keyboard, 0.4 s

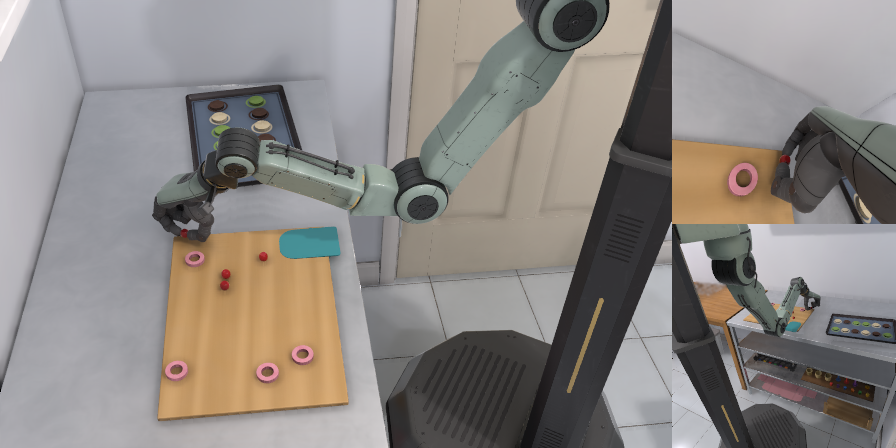R -292 977 1060, -2 100 1, -91 -3 41, 4, tips 22 39 129, 24 71 131, 8 52 85, -13 49 75. Base. Camera 1796, 0 67 75, 100 0 0

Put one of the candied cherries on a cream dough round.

> d1 r25 w42 x2
